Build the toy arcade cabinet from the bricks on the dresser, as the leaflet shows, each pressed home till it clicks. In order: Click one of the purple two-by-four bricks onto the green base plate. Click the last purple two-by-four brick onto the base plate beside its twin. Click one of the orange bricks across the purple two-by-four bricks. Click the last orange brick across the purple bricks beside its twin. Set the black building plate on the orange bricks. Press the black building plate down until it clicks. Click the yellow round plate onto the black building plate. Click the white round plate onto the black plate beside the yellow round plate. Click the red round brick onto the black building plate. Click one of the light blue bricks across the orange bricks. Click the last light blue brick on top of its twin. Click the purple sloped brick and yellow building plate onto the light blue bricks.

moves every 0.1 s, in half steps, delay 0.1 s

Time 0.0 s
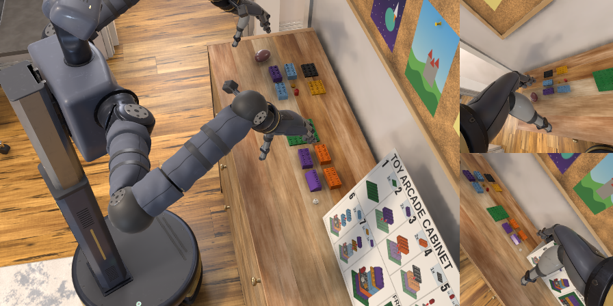C549 R523726451500600500583500555096t515488623i521606624m504606625r487607622l472604602e443708395 L507732565500600500417500445096t515512623i521394624m504394625r487393622l472396602e432703608

hold
B501500497
B502500489
R500500500 L500500500 B504500477
R500500498 B507500465
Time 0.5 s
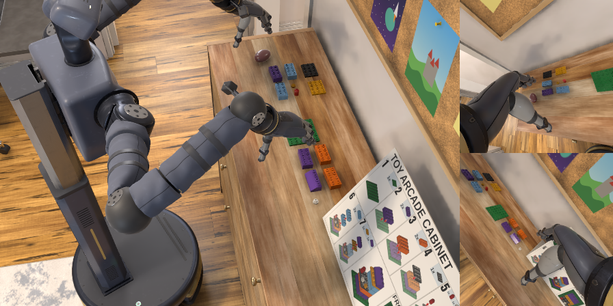C549 R522726449500600500584500554096t515488623i521606624m504606625r487607622l472604602e442708395 L509732563500600500416500446096t515512623i521394624m504394625r487393622l472396602e433703608

R500500496 L502500496 B509500455
L502500496 B511499445
R500500498 B512499437
R498500498 B513499431
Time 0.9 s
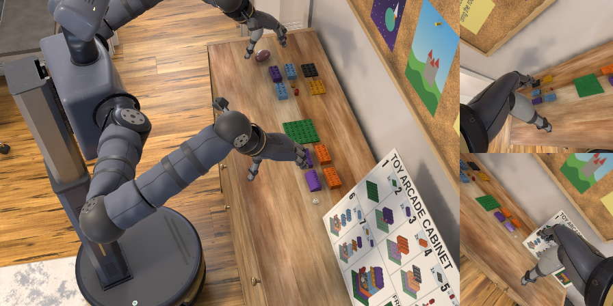C549 R515726431500600500591500541096t515488623i521606624m504606625r487607622l472604602e429708390 L519732546500600500409500459096t515512623i521394624m504394625r487393622l472396602e449703602

L500500498 B514499427
R498500498 B515499422
B516499420
L500500500 B516499420
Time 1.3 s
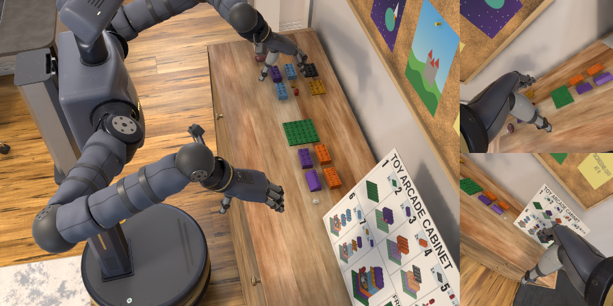C549 R499726406500600500598500520096t515488623i521606624m504606625r487607622l472604602e407708385 L528732517500600500402500480096t515512623i521394624m504394625r487393622l472396602e472703588

B516499422
B515499425
B513499430
B512499437
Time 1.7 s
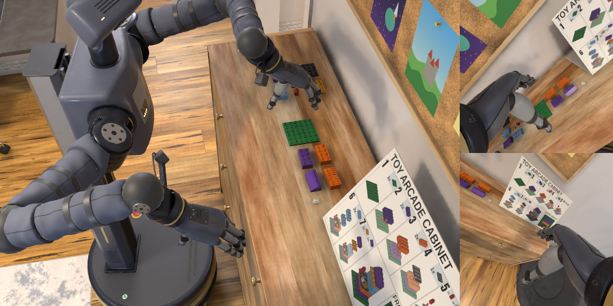C549 R478726385500600500600500497096t515488623i521606624m504606625r487607622l472604602e384708386 L532732486500600500400500503096t515512623i521394624m504394625r487393622l472396602e494703568

B511499445
B509499454
R502500503 L501500504 B507499464
B505500476
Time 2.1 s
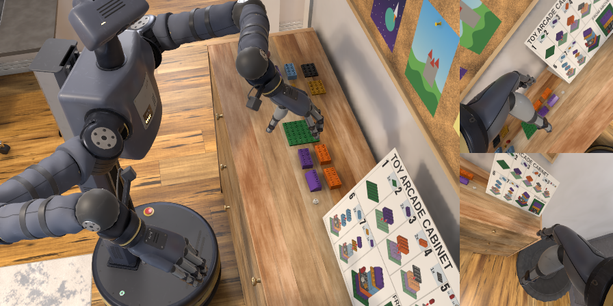C549 R461726374500600500598500481096t515488623i521606624m504606625r487607622l472604602e367708390 L530732465500600500402500519096t515512623i521394624m504394625r487393622l472396602e506703551

R503498503 B503500487
L501500504
hold
hold
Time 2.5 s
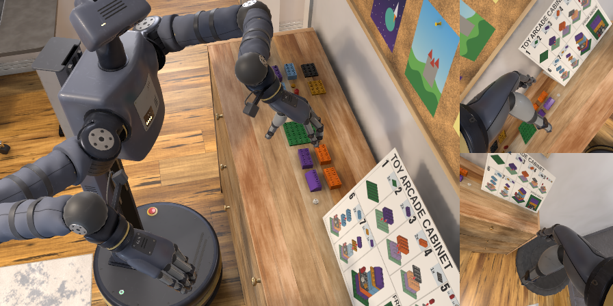C549 R458726372500600500598500478096t515488623i521606624m504606625r487607622l472604602e362708391 L530732461500600500402500522096t515512623i521394624m504394625r487393622l472396602e509703546

hold
hold
E508500
E530502
E562504
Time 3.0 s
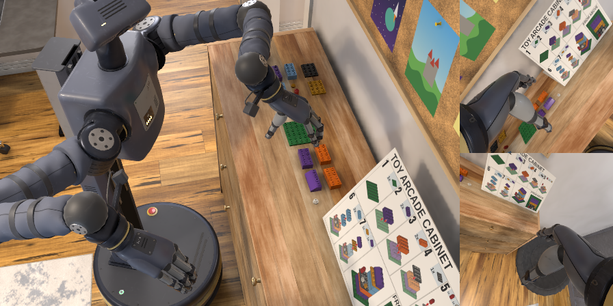C549 R458726372500600500598500478096t515488623i521606624m504606625r487607622l472604602e362708391 L530732461500600500402500522096t515512623i521394624m504394625r487393622l472396602e509703546

E596506
E623507
E637508
E637508
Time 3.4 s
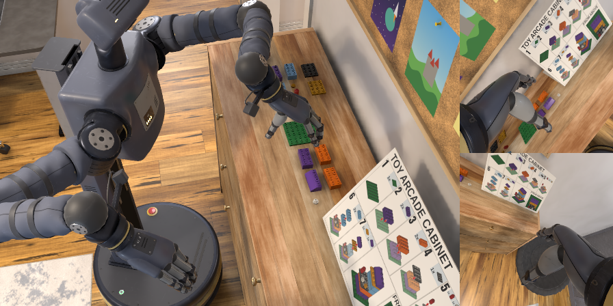C549 R458726372500600500598500478096t515488623i521606624m504606625r487607622l472604602e363708391 L530732462500600500402500522096t515512623i521394624m504394625r487393622l472396602e509703546

E622508
E593506
E557504
hold
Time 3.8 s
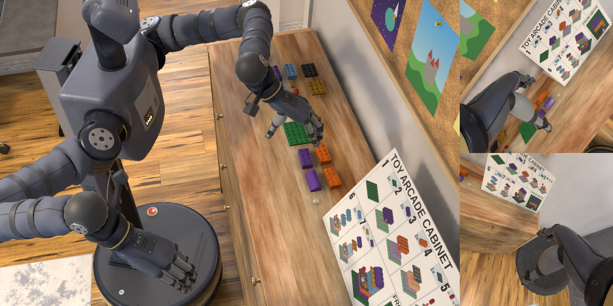C549 R458726372500600500598500478096t515488623i521606624m504606625r487607622l472604602e363708391 L530732462500600500402500522096t515512623i521394624m504394625r487393622l472396602e509703546

hold
hold
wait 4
Lr500502500
Li501500500m501500500r500520501l501508504
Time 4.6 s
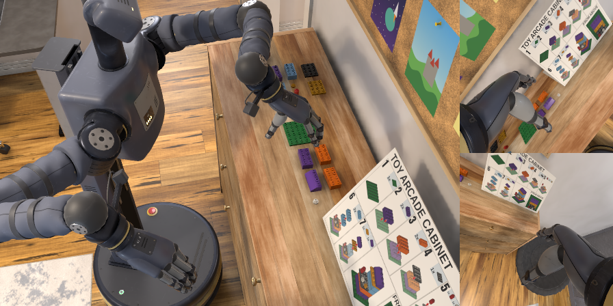C549 R458726372500600500598500478096t515488623i521606624m504606625r487607622l472604602e362708391 L530732461500600500402500522096t515512623i521394624m504394625r487393622l472396602e509703546

Li502500500r501552487l503537506
Li502500500m502500500r502561457l507561486
Lr502539448l506552460
Lr502512463l504524457
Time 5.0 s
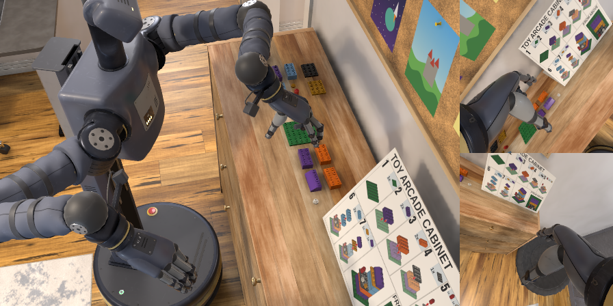C549 R458726372500600500598500478096t515488623i521606624m504606625r487607622l472604602e362708391 L530732462500600500402500522096t515512623i523395624m506394625r489456592l477450598e509703546

Lr501501489l500503472
Lr500500498l500500492
L501498502t500496501i500507501m500504500r500500497l500499496
L502494507500506500500t500488501i500515501m500512500
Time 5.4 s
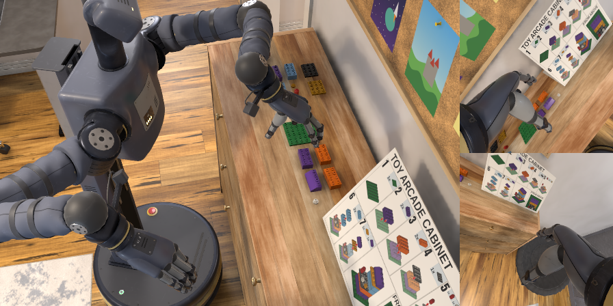C549 R458726372500600500598500478096t515488623i521606624m504606625r487607622l472604602e363708391 L530732462500600500402500522096t515512623i523395624m506394625r490460569l479462562e509703546

L507490514500516500500i501514500m500512500
L513498528500530500500t500489500i501504500m500511500
L520510542500540500500t500495500i500502500m500505500
L525524554500552500500t500496500i500503500m500501500
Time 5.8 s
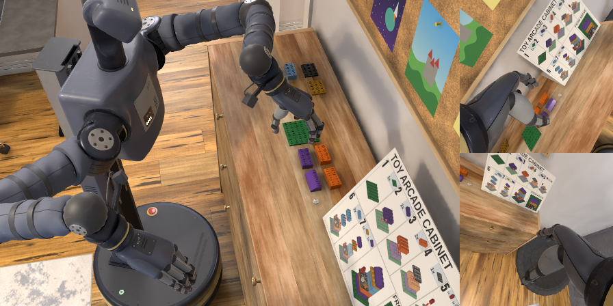C549 R458726371500600500598500478096t515488623i521606624m504606625r487607622l472604602e363708391 L531731466500600500407500537075t515498624i524409625m506408625r490460566l478461560e510704551

L528536559500560500500t500490501i499507500m500503500r500499498l501500498
L528548561500560502500t500499500i500501500m500502500r500499500l501500500
L526554558500560502500i500498500
L525562556500558500500r500500501l500500501e501562579
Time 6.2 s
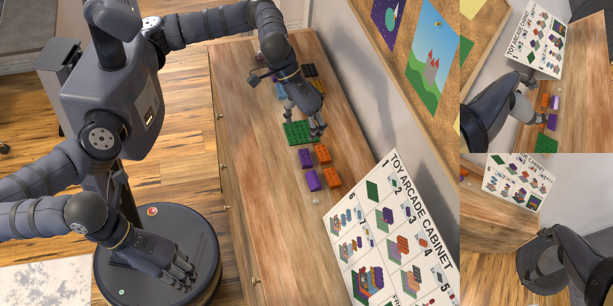C549 R458726372500600500598500478096t515488623i521606624m504606625r487607622l472604602e363708391 L537740478500600500431500572066t515493625i523413625m506411625r490459566l479461559e515716570

L526570552500556500500e496562563
L523582549500552500500e494564554
L521590547500548500500e490566547
Re498496501 L519596540500540500500e489560534
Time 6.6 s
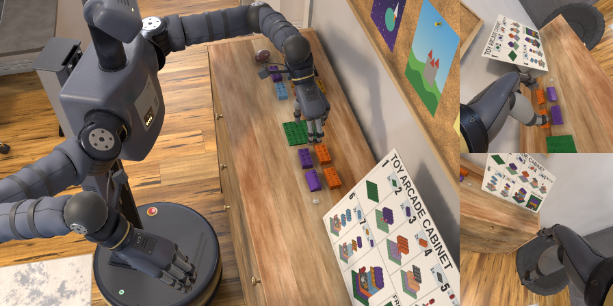C549 R458726372500600500598500478096t515488623i521606624m504606625r487607622l472604602e363708391 L542755489500600500465500594070t515496624i524411625m506411625r490459566l479461560e514729584

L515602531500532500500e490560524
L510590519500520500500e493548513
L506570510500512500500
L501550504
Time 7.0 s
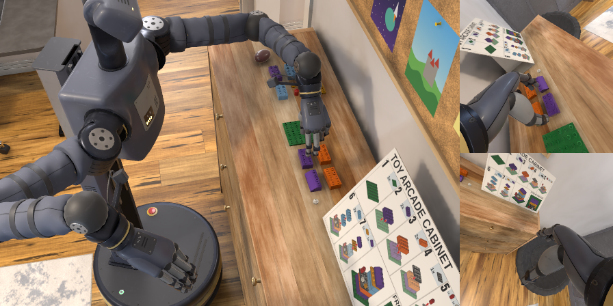C549 R458726372500600500598500478096t515488623i521606624m504606625r487607622l472604602e362708391 L545775494500600500484500599070t515496624i524411625m506411625r490459566l479461560e512741589

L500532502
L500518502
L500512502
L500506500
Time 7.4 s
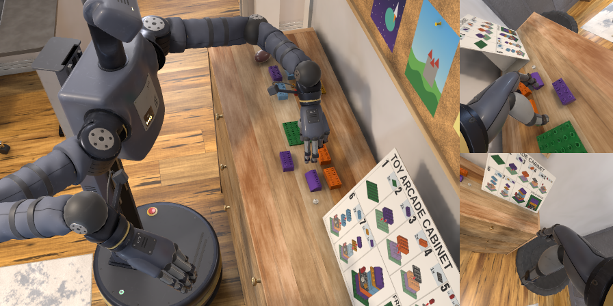C549 R458726372500600500598500478096t515488623i521606624m504606625r487607622l472604602e362708391 L545782495500600500486500599070t515496624i524411625m506411625r490459566l479461560e511745590

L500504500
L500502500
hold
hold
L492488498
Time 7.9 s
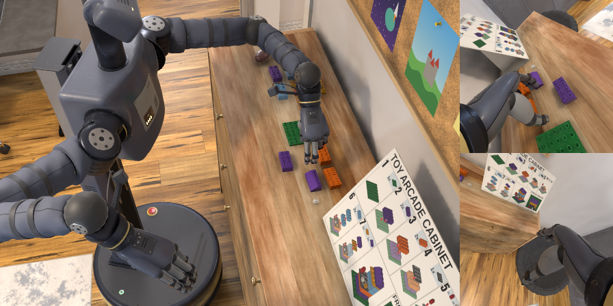C549 R458726372500600500598500478096t515488623i521606624m504606625r487607622l472604602e362708391 L545783495500600500486500599070t515496624i524411625m506411625r490459566l479461560e511746590

L481480495
L459480492500502500500
L443486490
L443496490500502500500
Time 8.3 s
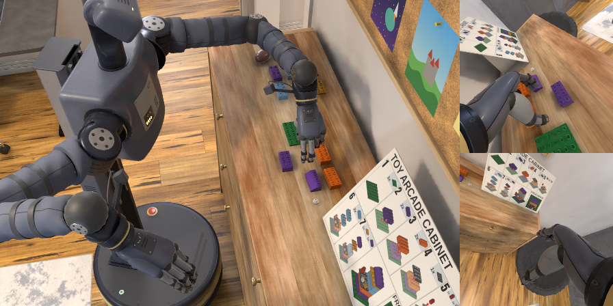C549 R458726372500600500598500478096t515488623i521606624m504606625r487607622l472604602e362708391 L541780494500600500486500599070t515496624i524411625m506411625r490459566l479461560e511745591

L453506492500502500500
L470514495
L486516497
L496512499
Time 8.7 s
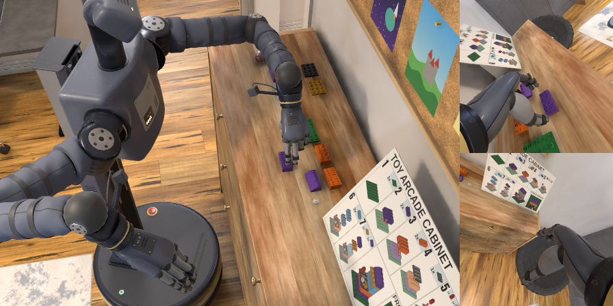C549 R458726372500600500598500478096t515488623i521606624m504606625r487607622l472604602e362708391 L531780492500600500488500599070t515496624i524411625m506411625r490459566l479461560e510746592

L500508500
L500506500
hold
L500502500
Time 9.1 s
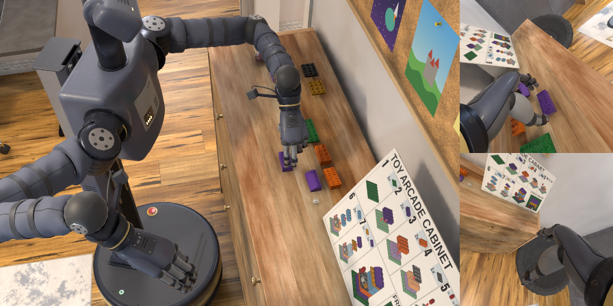C549 R458726372500600500598500478096t515488623i521606624m504606625r487607622l472604602e362708391 L530782492500600500488500599070t515496624i524411625m506411625r490459566l479461560e510747592

hold
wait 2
L500508502500502500500
L500516502
L500522502
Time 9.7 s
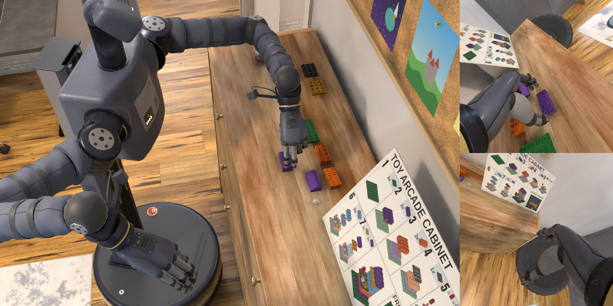C549 R458726372500600500598500478096t515488623i521606624m504606625r487607622l472604602e362708391 L530784492500600500488500599070t515496624i524411625m506411625r490459566l479461560e510748592

L502522500
L500520500
L500516500
L500510500
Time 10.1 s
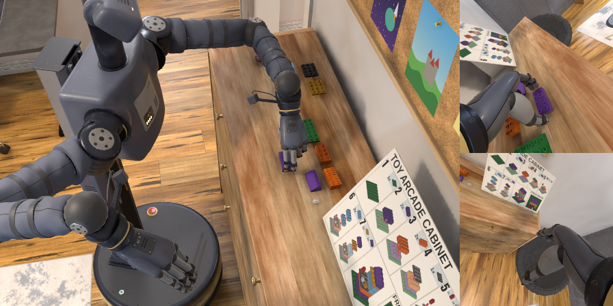C549 R458726372500600500598500478096t515488623i521606624m504606625r487607622l472604602e362708391 L530788492500600500488500599070t515496624i524411625m506411625r490459566l479461560e509749592

hold
hold
L500500500
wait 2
Lt500491500i500509500m500508500
Lt500497500i500501500m500501500
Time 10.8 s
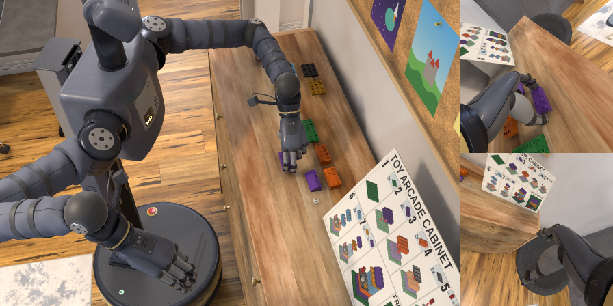C549 R458726372500600500598500478096t515488623i521606624m504606625r487607622l472604602e362708391 L530789492500600500488500599070t515496624i524411625m506411625r490459566l479461560e509750592

Lt500491500i500504500m500504500r500500498l500500499
Lt500497500r500500499
Lt500491500i500506500m500506499r500500498l500500498
Lt501485499i499509500m500509499r500500497l500500497
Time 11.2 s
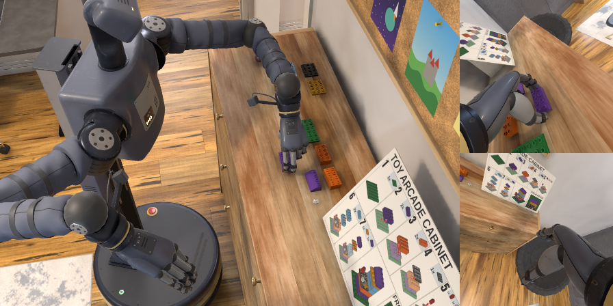C549 R458726372500600500598500478096t515488623i521606624m504606625r487607622l472604602e362708391 L530789492500600500488500599061t515491624i524415625m506415625r490459565l479461559e509750592

L500492502t501482498e501490504
L501480502t501481498i499509500m500509499r500500497l501499498
L509466515r500500497l501499498
L521460538i500510499l501499498
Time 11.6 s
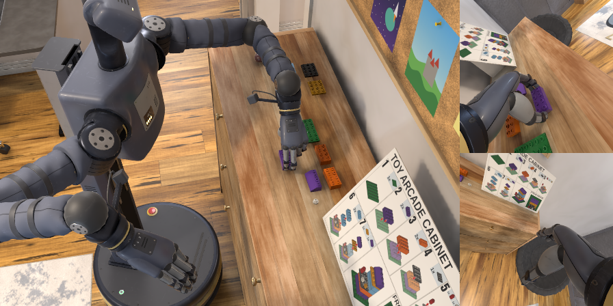C549 R458726372500600500598500478096t515488623i521606624m504606625r487607622l472604602e362708391 L531786492500600500489500599059t515489624i523416626m506416625r490459562l479460556e510748593

L537460565500498500500r500500497l500500498
L550472589500496500500
L554486596r499499497l500500498
L551498591500496502500
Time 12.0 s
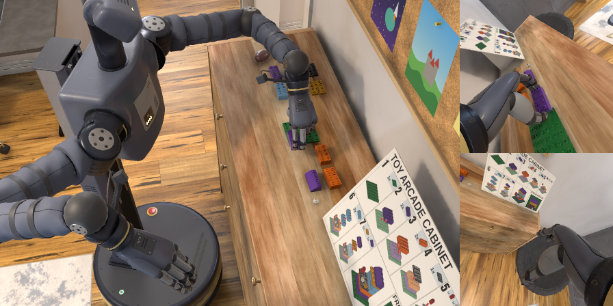C549 R458726372500600500598500478096t515488623i521606624m504606625r487607622l472604602e362708391 L539779507501600500487500599059t515490624i524416625m506416625r491460558l479460553e507745601

L543508575e477496542
L531516555r500499499l500499499
L520518534
L510518517
